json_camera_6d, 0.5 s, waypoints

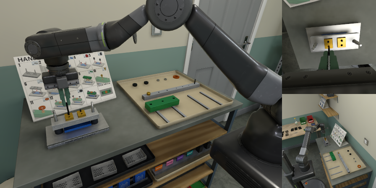R -283 30 644, -3 88 48, 88 -21 42, 4. Base. Camera 499, 3 -88 -48
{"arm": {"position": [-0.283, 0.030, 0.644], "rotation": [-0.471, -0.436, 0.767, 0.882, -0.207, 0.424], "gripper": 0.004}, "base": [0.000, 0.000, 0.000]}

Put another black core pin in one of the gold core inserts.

{"arm": {"position": [-0.285, 0.052, 0.656], "rotation": [-0.461, -0.435, 0.773, 0.887, -0.201, 0.416], "gripper": 0.000}, "base": [0.000, 0.000, 0.000]}
